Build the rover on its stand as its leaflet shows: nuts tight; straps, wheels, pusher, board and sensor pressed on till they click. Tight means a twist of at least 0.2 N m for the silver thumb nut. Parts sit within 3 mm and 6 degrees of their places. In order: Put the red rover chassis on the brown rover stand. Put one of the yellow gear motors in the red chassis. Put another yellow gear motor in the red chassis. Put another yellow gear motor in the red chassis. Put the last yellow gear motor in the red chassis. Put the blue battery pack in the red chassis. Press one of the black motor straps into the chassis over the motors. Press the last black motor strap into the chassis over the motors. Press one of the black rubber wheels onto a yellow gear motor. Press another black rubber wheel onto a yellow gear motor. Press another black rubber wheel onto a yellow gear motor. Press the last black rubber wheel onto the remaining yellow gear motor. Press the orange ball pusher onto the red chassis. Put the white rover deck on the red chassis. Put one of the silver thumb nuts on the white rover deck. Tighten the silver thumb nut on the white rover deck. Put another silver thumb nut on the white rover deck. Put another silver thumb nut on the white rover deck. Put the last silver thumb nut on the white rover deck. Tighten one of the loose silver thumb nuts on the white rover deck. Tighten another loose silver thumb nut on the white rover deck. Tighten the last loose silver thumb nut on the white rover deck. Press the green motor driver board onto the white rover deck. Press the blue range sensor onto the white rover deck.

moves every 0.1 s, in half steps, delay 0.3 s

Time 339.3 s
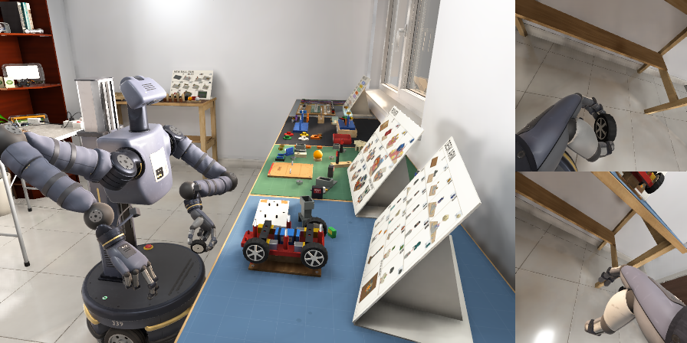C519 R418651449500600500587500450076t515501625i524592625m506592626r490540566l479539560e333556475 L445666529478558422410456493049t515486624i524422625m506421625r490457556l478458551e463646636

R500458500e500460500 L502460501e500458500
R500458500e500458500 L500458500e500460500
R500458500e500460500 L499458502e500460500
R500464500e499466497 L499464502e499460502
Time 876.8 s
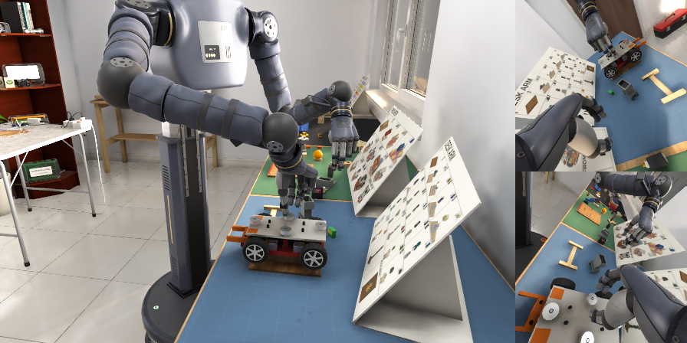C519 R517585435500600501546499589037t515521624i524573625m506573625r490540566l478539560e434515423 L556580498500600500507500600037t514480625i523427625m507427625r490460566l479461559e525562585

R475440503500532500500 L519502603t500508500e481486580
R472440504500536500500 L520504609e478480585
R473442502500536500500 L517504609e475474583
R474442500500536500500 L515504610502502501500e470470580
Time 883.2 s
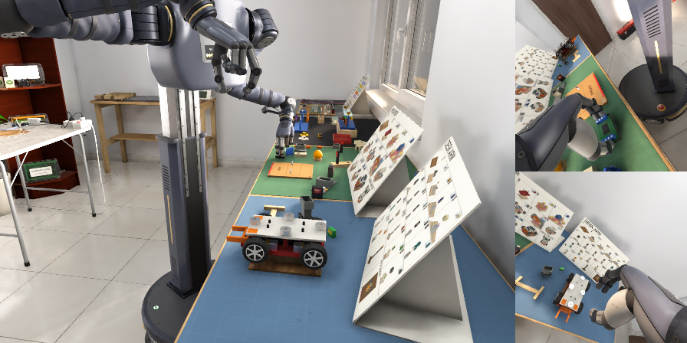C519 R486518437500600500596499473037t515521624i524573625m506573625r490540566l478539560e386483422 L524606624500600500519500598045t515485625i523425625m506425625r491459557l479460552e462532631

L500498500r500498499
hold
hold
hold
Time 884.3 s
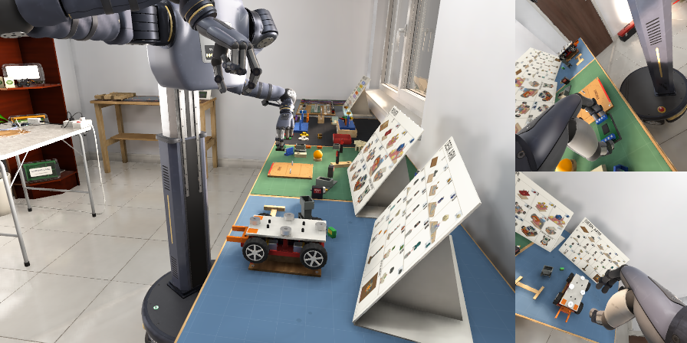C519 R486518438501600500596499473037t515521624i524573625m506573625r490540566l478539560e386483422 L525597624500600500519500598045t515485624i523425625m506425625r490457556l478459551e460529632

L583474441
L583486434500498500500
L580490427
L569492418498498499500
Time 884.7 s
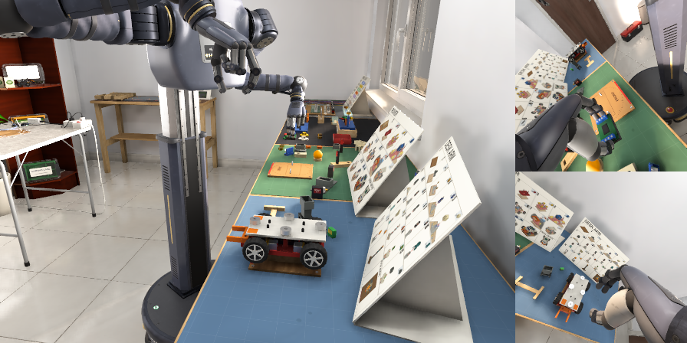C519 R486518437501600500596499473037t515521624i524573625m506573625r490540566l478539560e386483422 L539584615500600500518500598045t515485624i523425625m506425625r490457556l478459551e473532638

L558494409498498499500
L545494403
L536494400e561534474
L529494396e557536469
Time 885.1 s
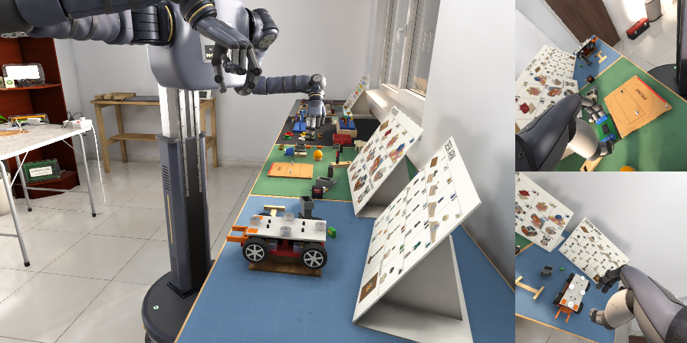C519 R487518437501600500596499473037t515521624i524573625m506573625r490540566l478539560e386483422 L556582598500600500517500599045t515485624i523425625m506425625r490457556l478459551e490538637

L523496394e556532466
L514496393
L509496393
L504496394
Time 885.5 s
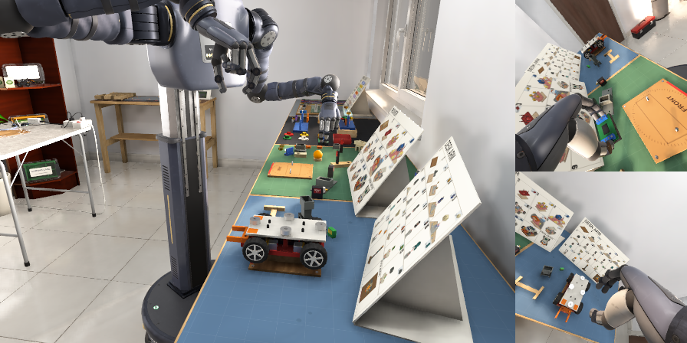C519 R486518437500600500596499473037t515521624i524573625m506573625r490540566l478539560e386483422 L563581578500600500517500599045t515485624i523425625m506425625r490457556l478459551e500544633

L498496396
L491498396e537530443
L487498398e531530437
L483498401e528528435
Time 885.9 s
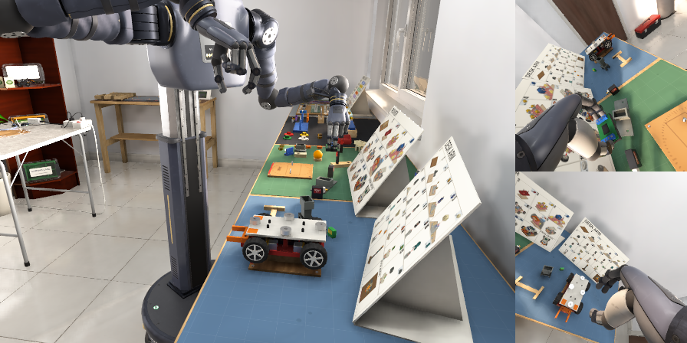C519 R487518437500600500596499473037t515521624i524573625m506573625r490540566l478539560e386483422 L565580552500600501517499599045t515485624i523425625m506425625r490457556l478459551e515551622

L481498404e525524436
L479498408e519522434
L478498409e516520432
L476498410e512518430
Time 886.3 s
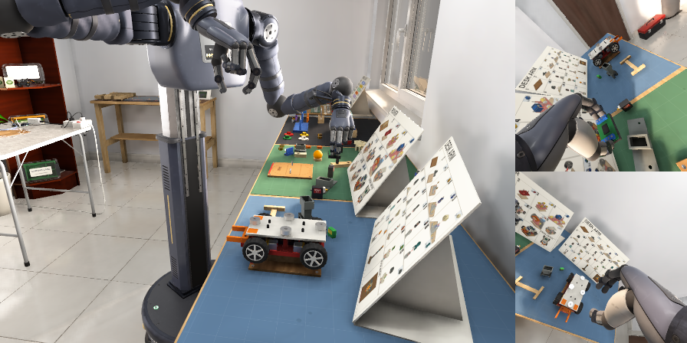C519 R486518437500600500596499473037t515521624i524573625m506573625r490540566l478539560e386483422 L563580532500600501516499599045t515485624i523425625m506425625r490457556l478459551e520556611

L472498412e508516430
L471498414498502499500e502512431
L471498417
L471498417
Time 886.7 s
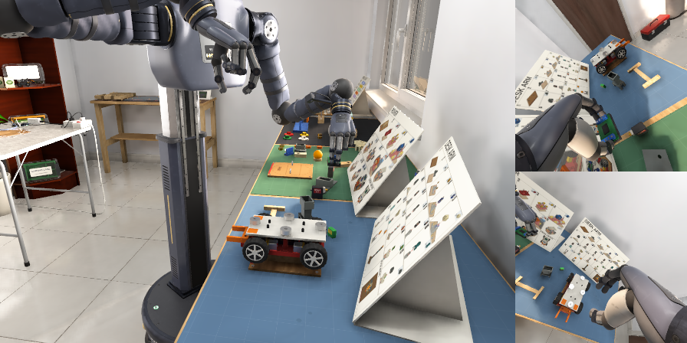C519 R486518437500600500596499473037t515521624i524573625m506573625r490540566l478539560e386483422 L558580512500600500516500599045t515485624i523425625m506425625r490457556l478459551e525560596

L470500418
L469498420e515498446
L468498422e520492451
L470498423497502501500e527488453
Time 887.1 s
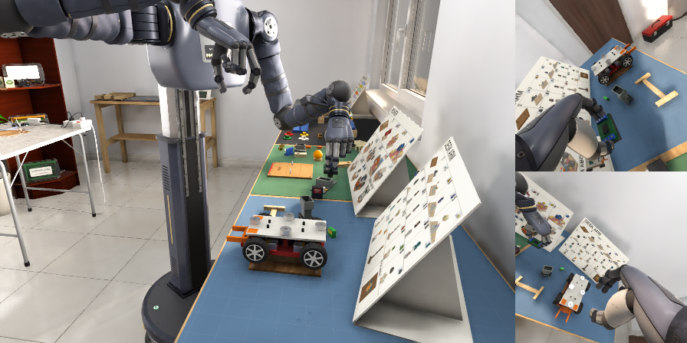C519 R486518437501600500596499473037t515521624i524573625m506573625r490540566l478539560e386483422 L551580493501600500517500598045t515485624i523425625m506425625r490457556l478459551e525562580

L468498422e533482454
L469500425e537478455
L469500425e538474450
L470500423e535472446
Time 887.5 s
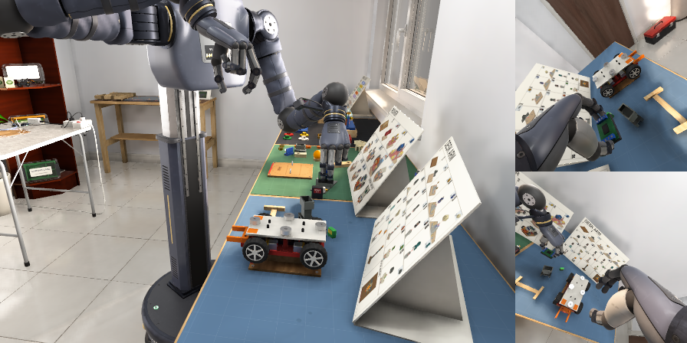C519 R486518437501600500596499473037t515521624i524573625m506573625r490540566l478539560e386483422 L544579475500600500518500598045t515485624i523425625m506425625r490457556l478459551e529561568

L468498422e531468442
L467498424e526464439
L467498424e520462437
L470500423498502499500e500468434
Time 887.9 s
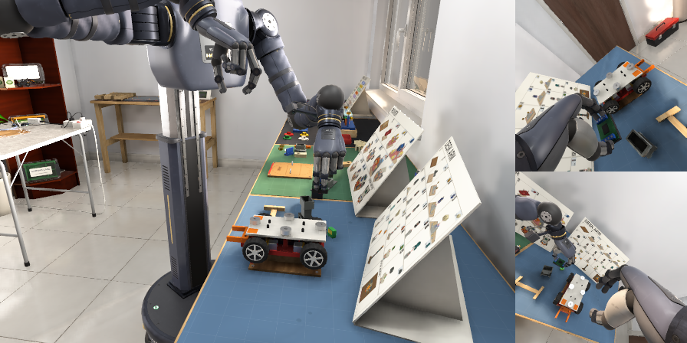C519 R486518437500600500596499473037t515521624i524573625m506573625r490540566l478539560e386483422 L537580456501600500518500598045t515485624i523425625m506425625r490457556l478459551e539553553

L470500423
L469502425
L470506430e479472438
L479522450497500501500e495474459
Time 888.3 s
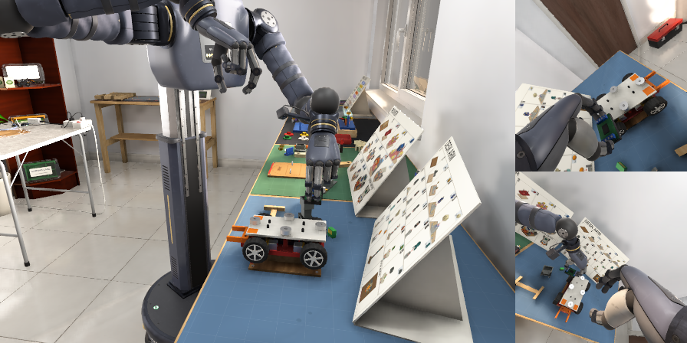C519 R487518437500600500596499473037t515521624i524573625m506573625r490540566l478539560e386483422 L530580439501600500519500598045t515485624i523425625m506425625r490457556l478459551e539546538

L491536473e502484482
L498526492e503494495
L500508500
hold
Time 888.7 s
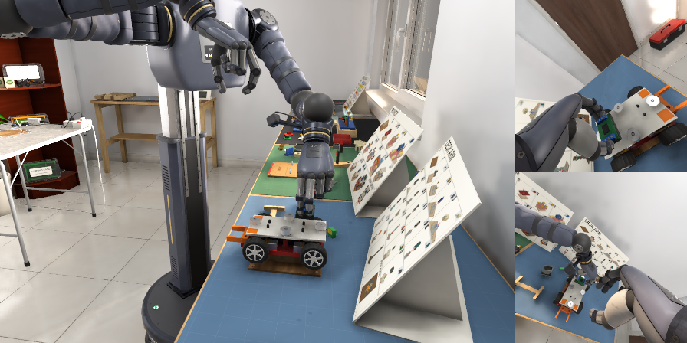C519 R486518437501600500596499473037t515521624i524573625m506573625r490540566l478539560e386483422 L524583426501600499519500598045t515485624i523425625m506425625r490457556l478459551e537541528

hold
hold
Lt500481497m501509497
hold
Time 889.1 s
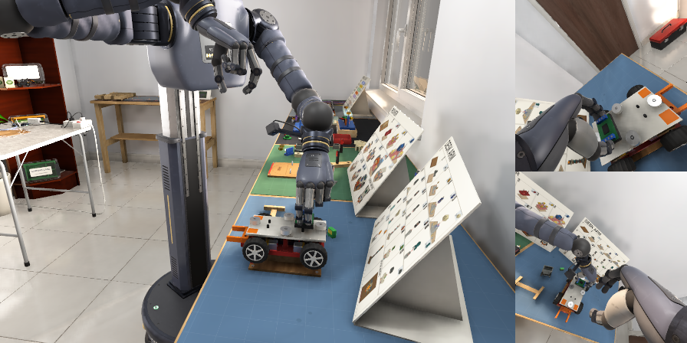C519 R487518437500600500596499473037t515521624i524573625m506573625r490540566l478539560e386483422 L524585425501600499519501598045t515485624i523425625m506425625r490457556l478459551e537541528

hold
L497506501498500499500
R500500500 L494512501e506500506
L496516502498500499500e510496504
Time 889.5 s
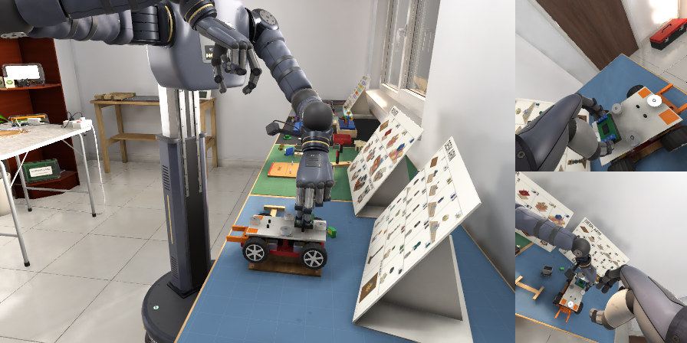C519 R486518437501600500596499473037t515521624i524573625m506573625r490540566l478539560e386483422 L524585425501600499519501598045t514485624i523425625m507425625r490457556l478459551e537541528

L502514501t502480497e508496502
L502516501e503498502
L500512500
L501510503
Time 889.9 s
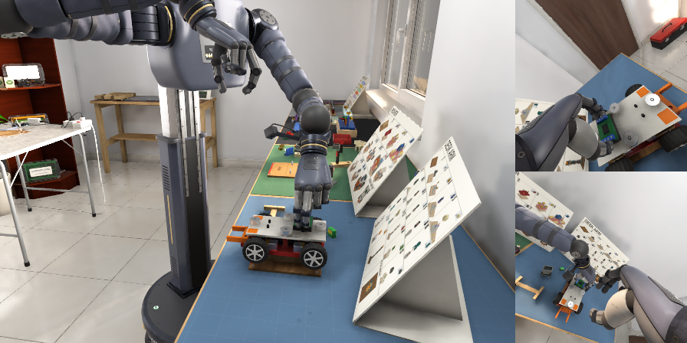C519 R486518437501600500596499473037t515521624i524573625m506573625r490540566l478539560e386483422 L523587425502600497519502598045t514485624i524425625m507425625r490457556l478459551e538540529

L501508503
L501504503
L501500503
L501496503t503480497m499510498
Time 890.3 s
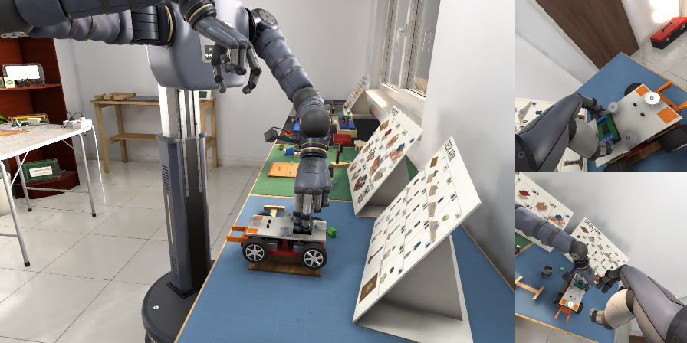C519 R486518438501600500596499473037t515521624i524573625m506573625r490540566l478539560e386483422 L523589425502600497519503598045t514485624i524425625m507425625r490457556l478459551e538540529

L500494500
L500494500
hold
hold
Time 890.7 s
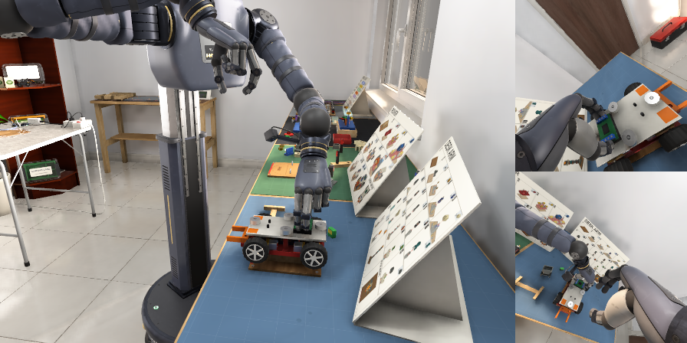C519 R487518437500600500596500473037t515521624i524573625m506573625r490540566l478539560e386483422 L523589426502600498519502598045t515485624i524425625m507425625r490457556l478459551e538540529

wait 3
Lt501490499i499505499m500505499
Lt499500500i500501500m500501500
Lt500501500i500498500m500498500
Lt500502500i500497500m500497500
L499496502t500503500i500496500m500496500
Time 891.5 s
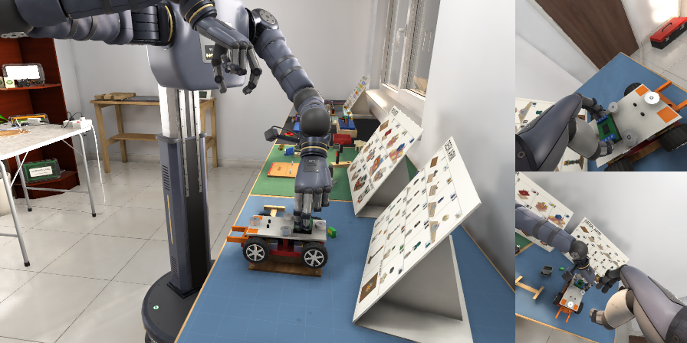C519 R487518437501600500596499473037t515521624i524573625m506573625r490540566l478539560e386483422 L523589425501600498519502598046t515485625i523425625m507425626r490457556l478459551e538540529

Lt500507500i500492500m500492500r500501502l500501502
Lt500505500i500493500r500503503l500501504
Lt500502500r500501505l500501503
Lm499498500r500501503l501502503
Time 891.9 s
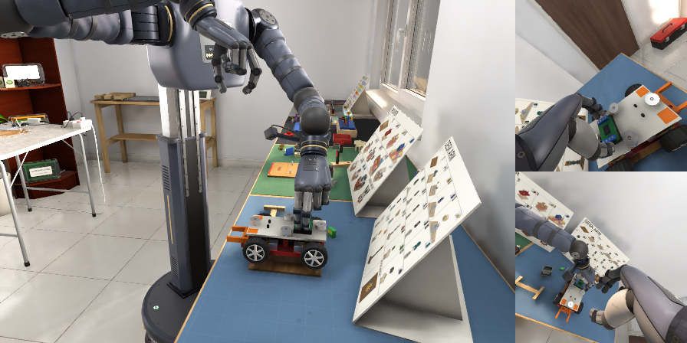C519 R486518437501600500596499473037t515521624i524573625m506573625r490540566l478539560e386483422 L523588425501600497519503598055t515490625i524420625m507419626r490457556l478459552e539540529

Lr500500502l501502503
Lr500500502l501501503
Lr500500502
L500494500r500500502l500500502
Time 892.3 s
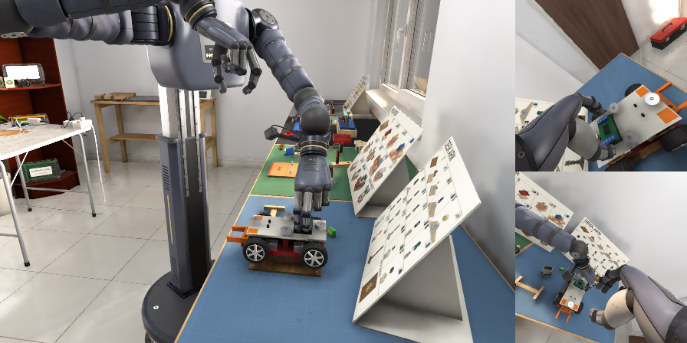C519 R486518437501600500596499473037t515521624i524573625m506573625r490540566l478539560e386483422 L523588425501600497519502598062t515492625i523415625m506415626r490459561l479461556e539540529

L500482500r500500502
L502474501r500500502
L502472501r500500502
L500478500
Lr500501501
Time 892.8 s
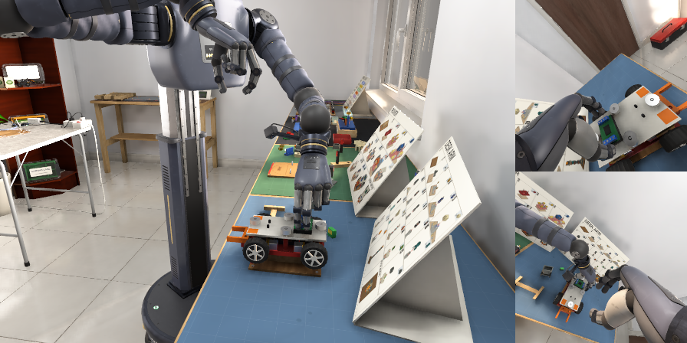C519 R486518437501600500596499473037t515521624i524573625m506573625r490540566l478539560e386483422 L523585425502600497519502598062t515492625i523415625m506415626r490459564l479462559e539539529

hold
hold
hold
hold
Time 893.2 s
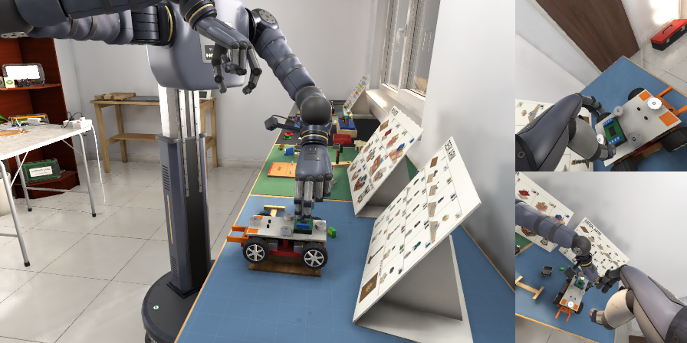C519 R486518437501600500596499473037t515521624i524573625m506573625r490540566l478539560e386483422 L524582426501600497519502598062t515492625i523415625m506415626r490459565l479461559e540539529

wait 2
L509488520
L521478543
L533484569502498501500
L540496588
L545500595
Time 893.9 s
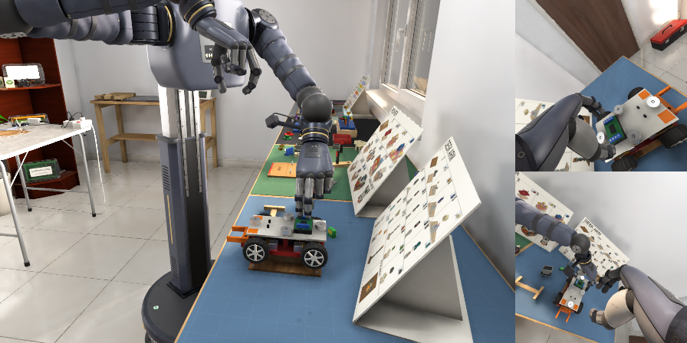C519 R486518437501600500596499473037t515521624i524573625m506573625r490540566l478539560e386483422 L525580428502600497519502598062t515492625i523415625m506415626r490460566l479461559e541539530

L545500598502498501500
L546500596
L545502595
L545502595503500502500
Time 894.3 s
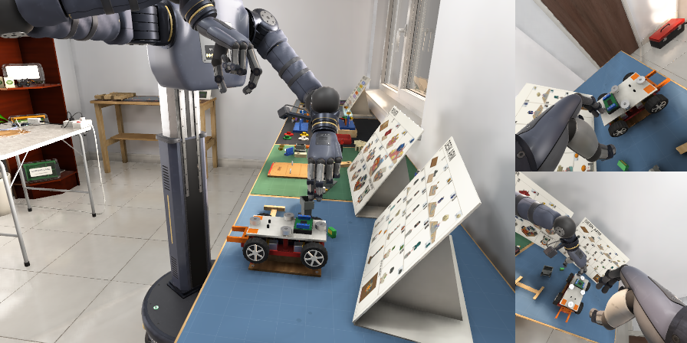C519 R487518437501600500596499473037t515521624i524573625m506573625r490540566l478539560e386483422 L534579447501600497518502598062t515492625i523415625m506415626r490460566l479461559e550543547

L546500596503498502500
L545500595
L542500592
L536500576502500501500
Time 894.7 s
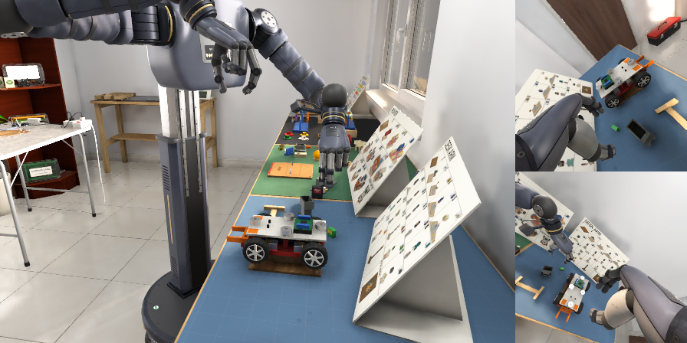C519 R486518437501600500596499473037t515521624i524573625m506573625r490540566l478539560e386483422 L544579468501600499517501599062t515492625i523415625m506415626r490460566l479461559e557543568

L527500556
L513500529
L505500508
hold
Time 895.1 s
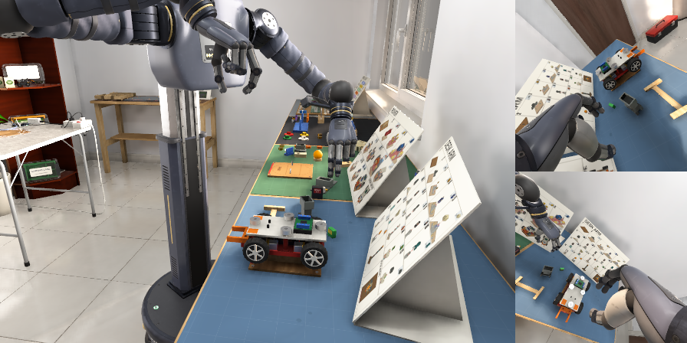C519 R487518438501600500596499473037t515521624i524573625m506573625r490540566l478539560e386483422 L553579488500600499516501599062t515492625i523415625m506415626r490460566l479461559e562537590

hold
hold
Le484520495
Le462542493
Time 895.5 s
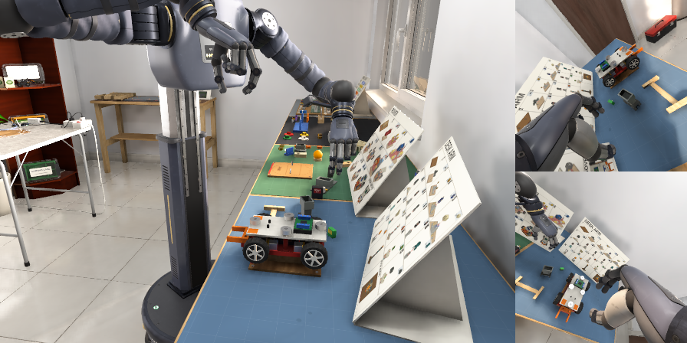C519 R486518437501600500596499473037t515521624i524573625m506573625r490540566l478539560e386483422 L553579489500600499516500599062t515492625i523415625m506415626r490460566l479461559e562537591

Le449554487
Le444554484
Le441552478
Le437548473
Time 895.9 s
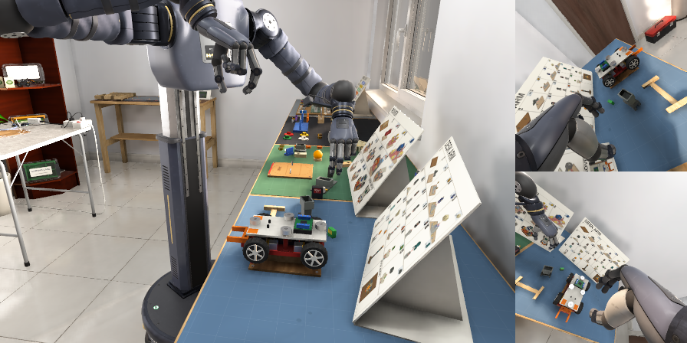C519 R487518437500600500596499473037t515521624i524573625m506573625r490540566l478539560e386483422 L553579489500600499516501599062t515492625i523415625m506415626r490460566l479461559e558541591

Le434546469
Le433542464
Le437536461
hold
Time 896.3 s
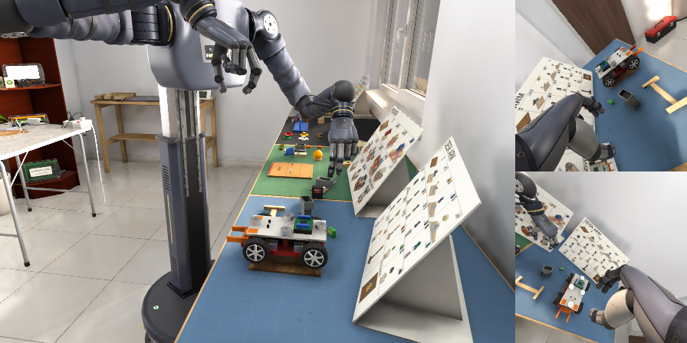C519 R487518437501600500596499473037t515521624i524573625m506573625r490540566l478539560e386483422 L553579489500600499516501599062t515492625i523415625m506415626r490460566l479461559e545553587

L500500500
hold
hold
hold
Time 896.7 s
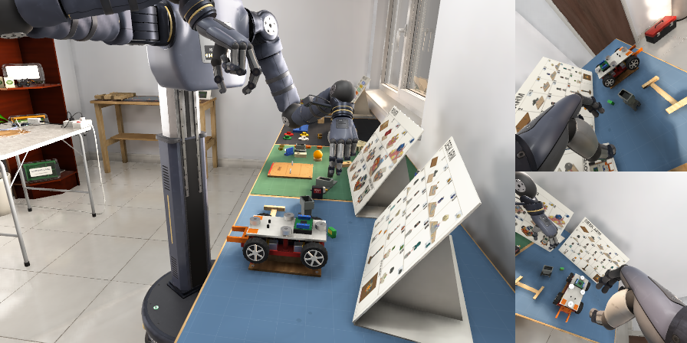C519 R486518437501600500596499473037t515521624i524573625m506573625r490540566l478539560e386483422 L553579489500600500516500599062t515492625i523415625m506415626r490460566l479461559e533560580

Li500499500
Lt500503500i499495501m500507498
Lt500510500i496488500m499526486
Lt500516499i494484499m499536468
Lt500517498i494487498m500532456
Li495491498m501516465
